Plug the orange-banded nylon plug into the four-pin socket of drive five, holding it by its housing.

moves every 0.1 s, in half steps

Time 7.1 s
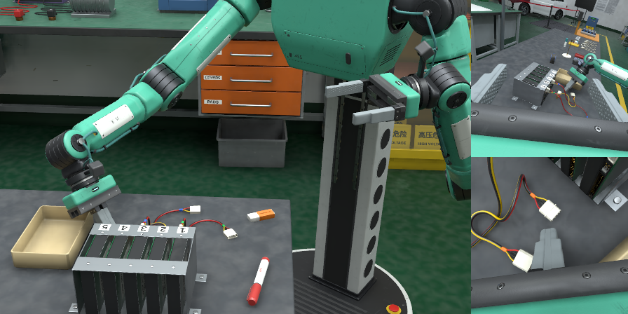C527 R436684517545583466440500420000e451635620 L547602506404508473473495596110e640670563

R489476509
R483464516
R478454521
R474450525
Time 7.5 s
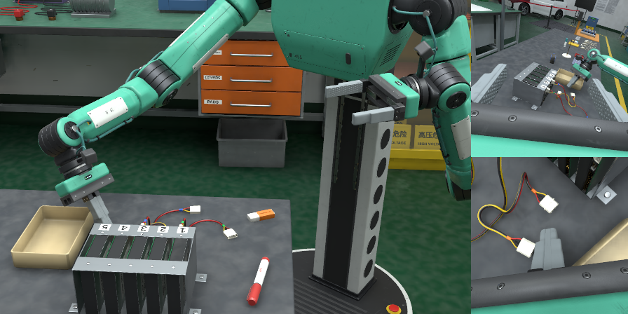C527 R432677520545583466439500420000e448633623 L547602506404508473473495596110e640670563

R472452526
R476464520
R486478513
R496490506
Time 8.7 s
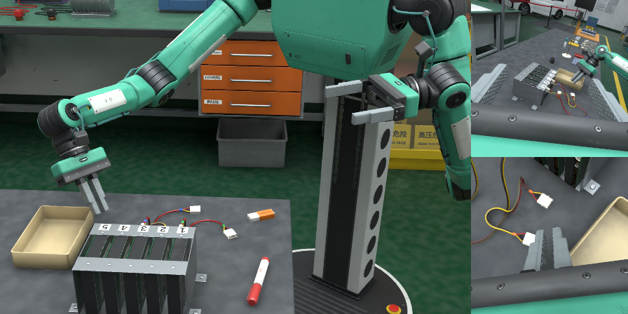C527 R429671523540582459429499429010e446636629 L547602506404508473473495596110e640670563

R523510492495534498497
R521510493495534498500
R523510492494534496504
R523510492494534496500
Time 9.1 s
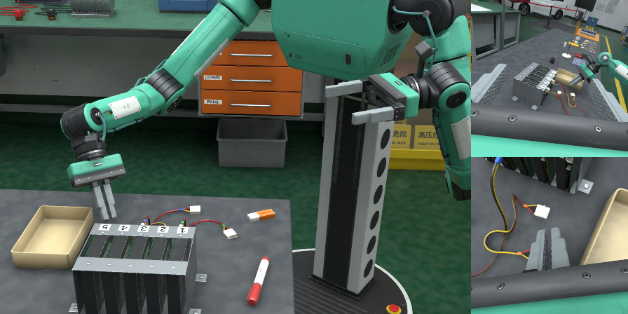C527 R434673520528579445412499453007e449644636 L547602506404508473473495596110e639670563

R523510492495534498500
R521510493495534498500e531534515
R521510493495534498503e536534512
R519510494495532498500
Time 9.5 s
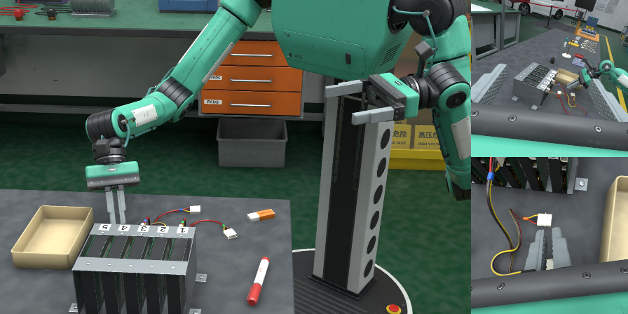C527 R438676518514576436403499478009e456652641 L547602506404508473473495596110e639670563

R515508495495528498500
R513506499497520499500
R509502500497514499500
hold
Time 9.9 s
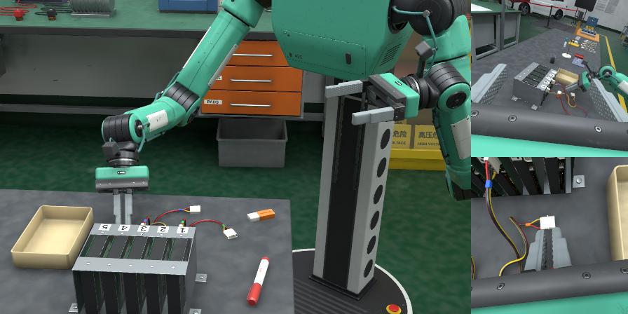C527 R441677518506574433400500492009e460656643 L547602506404508473473495596110e639670563

hold
hold
R500502496
R501504488
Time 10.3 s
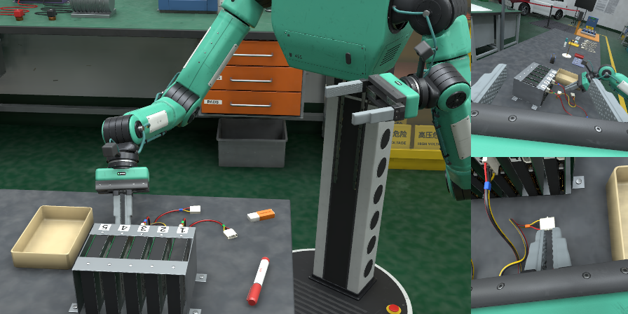C527 R441678517506574433400500492009e461656642 L547602506404508473473495596110e639670563

R504506479
R506508469
R506510464
R503512468
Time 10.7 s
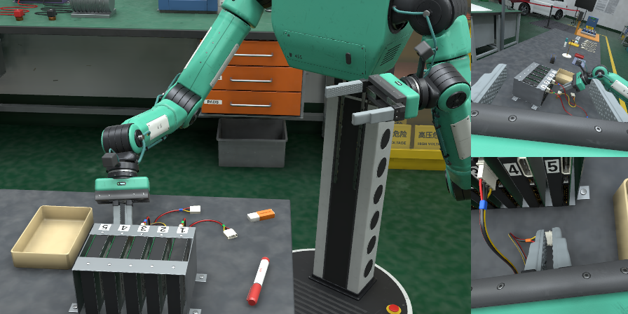C527 R442680509506574433400500492009e462655636 L547602506404508473473495596110e639670563

R503512472501500502500
R501514478
R501514482500500500500
R500514489
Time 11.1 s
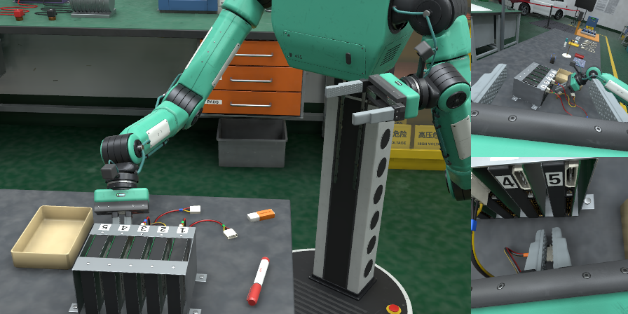C527 R442684504506575434400500491009e463653631 L547602506404508473473495596110e639670563

R498512496500502500500
R499506503500504500500
R500502509500506500500
R498500514500508500500
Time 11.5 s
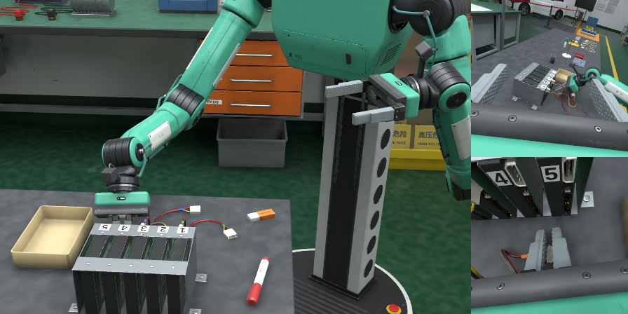C527 R442685505503575434400500495009e464653631 L547602506404508473473495596110e640670563

R495500518503506501500
R491500519504504500500
R487500519506504499500
R482502519506504499500
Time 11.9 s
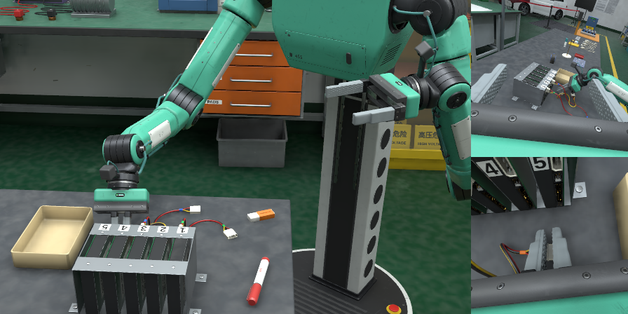C527 R440685508501577436400500498009e463654632 L548602506404508473473495596110e640670563

R481502517504502500500
R481502515
R480500513504500500500e497498497
R480500513504502500500e496496495
